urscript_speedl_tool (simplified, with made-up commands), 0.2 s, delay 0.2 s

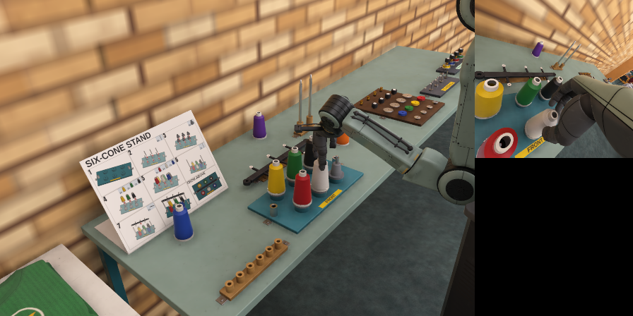R 219 699 1123, 0 100 3, 9 -3 100, 47, tips 19 21 148, 31 87 150, 8 87 150, -13 52 68. Base. Camera 1667, -3 52 86, 100 7 0

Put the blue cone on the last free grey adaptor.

speedl(in_tool([0.182, -0.040, -0.051, -0.02, 0.03, -0.37]), a=5)
rq_move(116)
set_thumb([0.000, 0.000, 0.000])
set_index([0.000, 0.000, 0.000])
set_middle([0.000, 0.000, 0.000])
set_ring([0.000, 0.001, 0.011])
set_base([0.000, 0.000, 0.00])
